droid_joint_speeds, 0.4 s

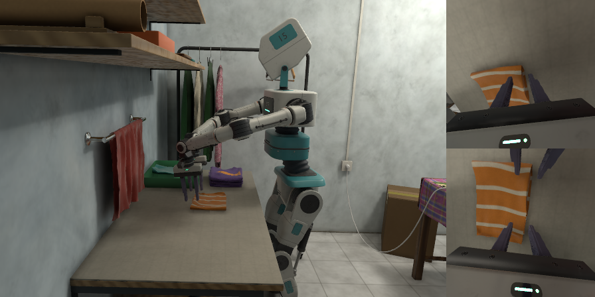R joints 74 6 -96 58 -90 71 -27, 507 11 772, -9 16 -98, 97 -19 -12, 44. L joints 79 20 -104 58 -83 74 116, 535 154 772, -14 -5 -99, 97 -20 -13, 44. Torso joints 373. Base. Camera 592 1750 1349, -12 -97 -20, -99 12 3

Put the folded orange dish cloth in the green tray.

[-0.03, -0.03, -0.01, -0.09, 0.00, -0.02, -0.06, 0.66, -0.04, -0.05, 0.00, -0.11, 0.00, -0.02, -0.06, 0.66, 0.000, 0.000, 0.000, 0.000]
